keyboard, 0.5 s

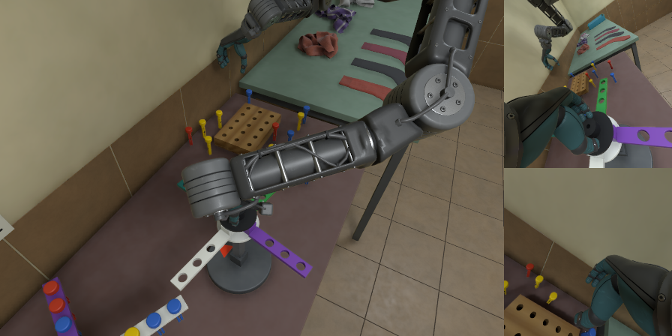R -56 549 962, 0 100 0, -88 0 48, 60, tips 15 9 124, 21 84 125, 4 84 125, -12 85 122. L -22 549 383, 0 100 -1, -15 -1 -99, 40, tips 15 -19 124, 23 -74 126, 6 -75 125, -10 -40 65. Base. Camera 797, 1 74 67, 100 -2 0

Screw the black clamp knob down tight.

L> q53 x1
